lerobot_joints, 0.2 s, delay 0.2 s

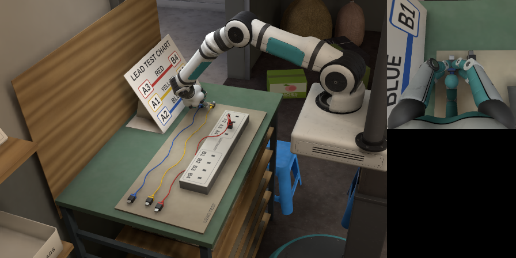R joints 9 69 71 -60 51 -90, 685 -270 41, 0 -68 -73, -58 60 -55, 24, tips 0 -14 147, 14 -4 147, 15 20 146, 13 -17 93, -23 -7 147. Torso joints 810. Base. Camera -49 1282 1122, 36 -73 -58, -91 -40 -8
{"j1.pos": 9.1, "j2.pos": 69.5, "j3.pos": 71.0, "j4.pos": -60.1, "j5.pos": 50.6, "j6.pos": -90.1, "grip.pos": 15, "thumb_x.pos": 0.0, "thumb_y.pos": -14.1, "thumb_z.pos": 147.2, "index_x.pos": 13.7, "index_y.pos": -3.9, "index_z.pos": 146.7, "middle_x.pos": 14.6, "middle_y.pos": 19.6, "middle_z.pos": 146.4, "ring_x.pos": 12.6, "ring_y.pos": -16.8, "ring_z.pos": 93.1, "little_x.pos": -23.1, "little_y.pos": -7.3, "little_z.pos": 146.6, "t1.pos": 809.9, "forward.pos": 0.0, "left.pos": 0.0, "turn_left.pos": 0.0}

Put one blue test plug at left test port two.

{"j1.pos": 9.8, "j2.pos": 71.3, "j3.pos": 69.6, "j4.pos": -60.9, "j5.pos": 50.0, "j6.pos": -89.8, "grip.pos": 15, "thumb_x.pos": 0.0, "thumb_y.pos": -13.3, "thumb_z.pos": 147.0, "index_x.pos": 13.8, "index_y.pos": -4.0, "index_z.pos": 146.7, "middle_x.pos": 14.7, "middle_y.pos": 19.6, "middle_z.pos": 146.3, "ring_x.pos": 12.4, "ring_y.pos": -17.1, "ring_z.pos": 93.7, "little_x.pos": -23.4, "little_y.pos": -7.7, "little_z.pos": 147.4, "t1.pos": 810.0, "forward.pos": 0.0, "left.pos": 0.0, "turn_left.pos": 0.0}
